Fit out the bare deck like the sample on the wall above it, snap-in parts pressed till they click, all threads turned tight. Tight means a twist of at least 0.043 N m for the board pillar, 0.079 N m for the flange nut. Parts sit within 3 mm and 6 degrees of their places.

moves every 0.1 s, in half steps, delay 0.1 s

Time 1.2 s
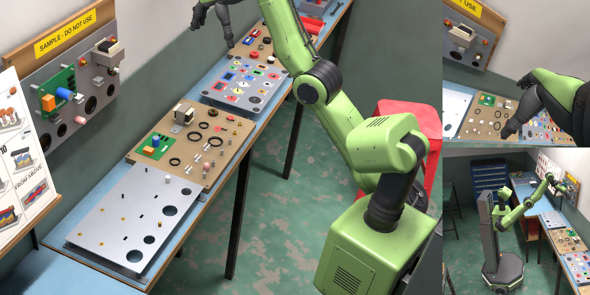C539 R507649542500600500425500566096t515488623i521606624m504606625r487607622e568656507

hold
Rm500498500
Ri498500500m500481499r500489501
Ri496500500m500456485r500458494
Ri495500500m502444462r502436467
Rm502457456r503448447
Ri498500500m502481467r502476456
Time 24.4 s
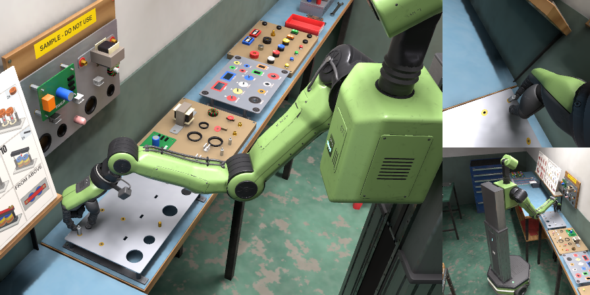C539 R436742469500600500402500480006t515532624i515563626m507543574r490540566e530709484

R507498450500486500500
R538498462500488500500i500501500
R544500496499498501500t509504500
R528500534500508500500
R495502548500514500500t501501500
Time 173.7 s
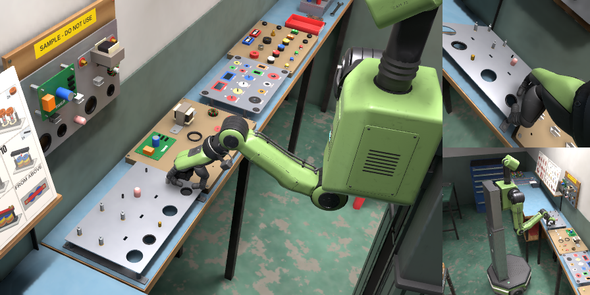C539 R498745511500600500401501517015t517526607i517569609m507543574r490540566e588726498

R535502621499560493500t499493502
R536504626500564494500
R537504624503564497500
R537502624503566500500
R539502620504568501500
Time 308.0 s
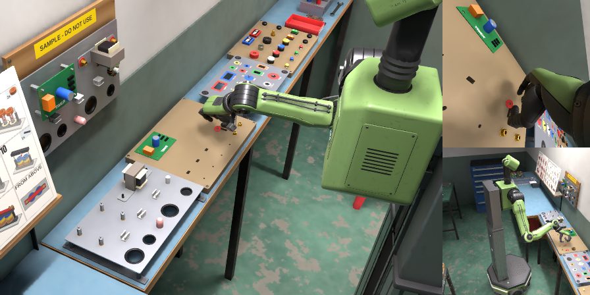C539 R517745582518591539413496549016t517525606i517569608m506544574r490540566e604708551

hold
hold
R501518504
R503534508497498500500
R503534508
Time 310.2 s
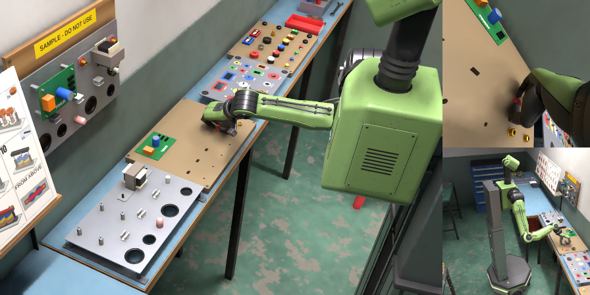C539 R518752584517591537412497548007t518530606i518560607m506543572r490540564e605709550

Rm500500497r500500497
Ri501495498m500500497
Rm500500497r500500497
hold
R500500500m500500497r500501498
R499498499
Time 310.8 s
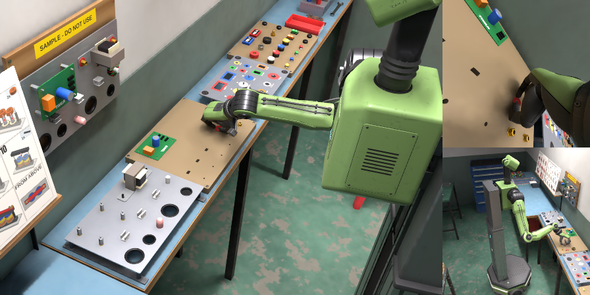C539 R518752584517591538412497548006t518531607i518561608m506544567r490540559e605709550

R497492497
R496488496m500501499r500501499
R497484494
R499482496
R500484497500502500500
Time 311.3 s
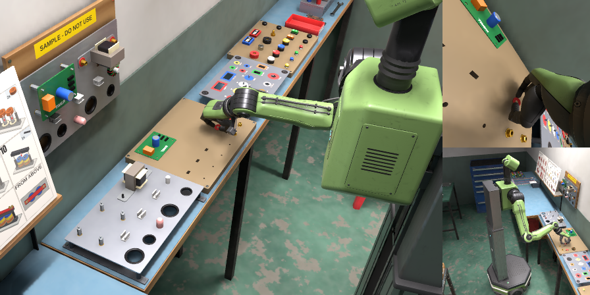C539 R517749583517591538412497548006t518531607i518561608m506544565r490542558e604709550

R499492499500500500500
R500498500
R500500500500500500500
hold
R500500500
hold
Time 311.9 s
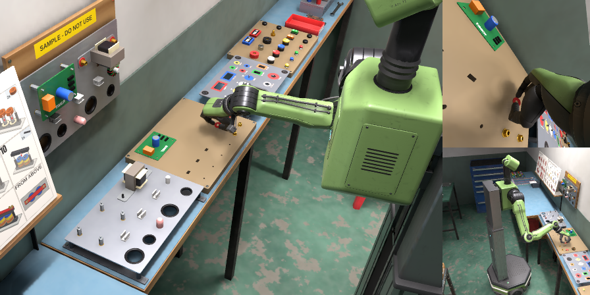C539 R517747583517591538413496549006t518531607i518561608m506544565r490542558e604708550

R500492500500502500500
R499480499500506500500
R484476482497506503500
R462480454490500507500
R440484427484494510500
R425486408480490511500
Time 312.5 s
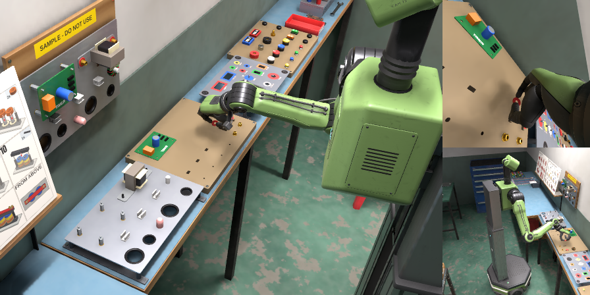C539 R513743578516593534414496551006t518531607i518561608m506544565r490542558e600711548

R419488400477486511500
R416490397477484511500
R415494396479484507500
R415498396479480504500
R413500397480478503500
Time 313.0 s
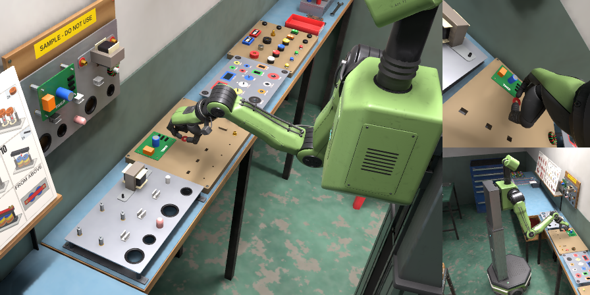C539 R491740551504599517409496540006t518531607i518561608m506544565r490542558e579721527

R416502400482478502500
R429506413484482501500
R449512435487488501500
R472512461
R489504483496500501500
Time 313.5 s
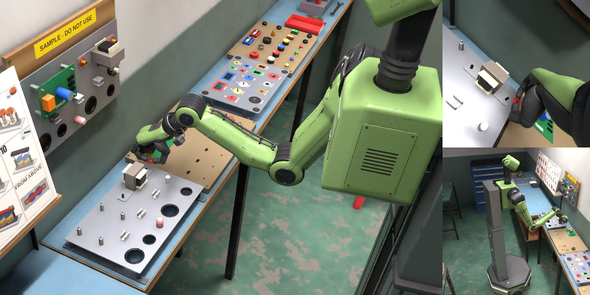C539 R470742527501600502403500524006t518531607i518561608m506544565r490542558e561720509

hold
hold
hold
R500502500
hold
R500500500
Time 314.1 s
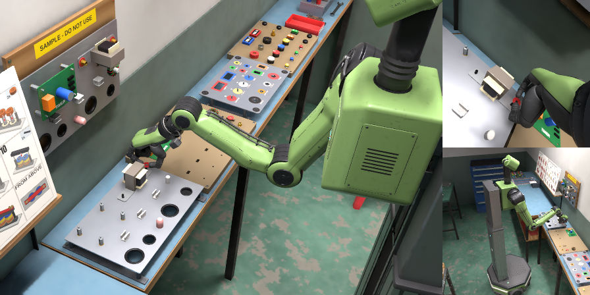C539 R469743525500600500403500524006t518531607i518561608m506544565r490542558e560719508

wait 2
R499508499
R499516499
R500516500
R501510501
R500504500
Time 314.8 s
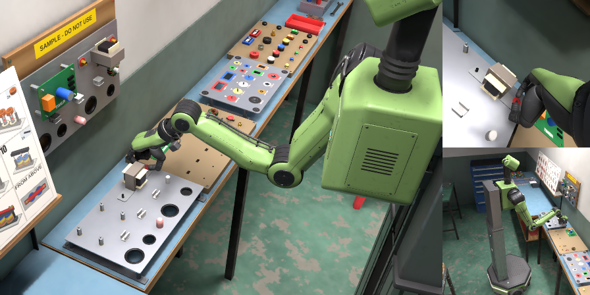C539 R468745525500600500403500524006t518531607i518561608m506544565r490542558e560720508

R499504499500498500500
hold
R500504497
hold
R503504500
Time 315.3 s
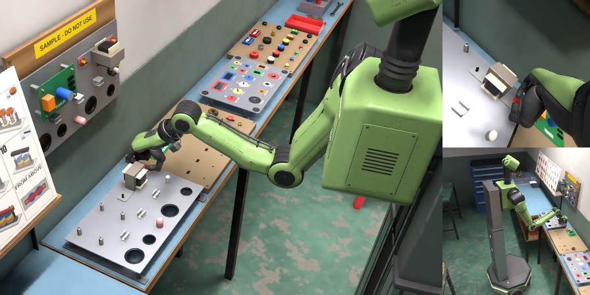C539 R468745524500600500403500524006t518531606i518561608m506544565r490542558e560720508

R501502501
R500500503500502500500
R499502501
R497504500500500500500
R499506499
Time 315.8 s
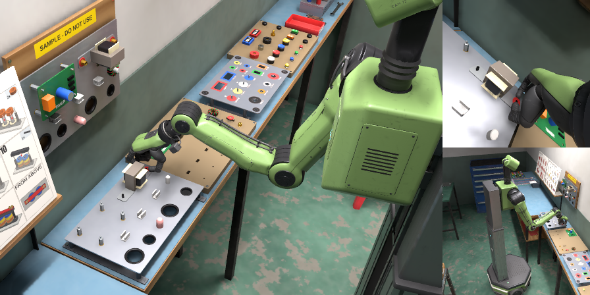C539 R468746525500600500403500524006t518531607i518560608m506544565r490542558e561720508

R500506500
R500506500t498501499i501495497
hold
hold
Rt499501499i501496498
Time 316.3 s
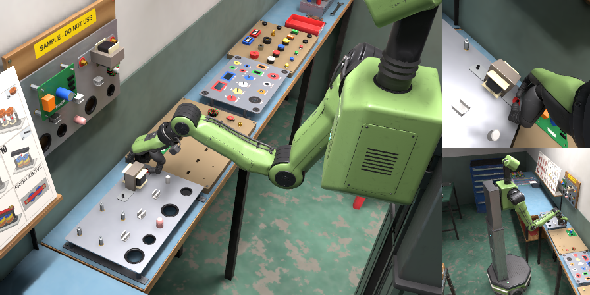C539 R468747524500600500403500524006t518531607i518560608m506544565r490542558e561720507

Rt500501499i500499499
Rt501499500i500501500
Rt500498500i499502500
Rt500496501i500504500
Rt499496500i499506500m500499502r500499502
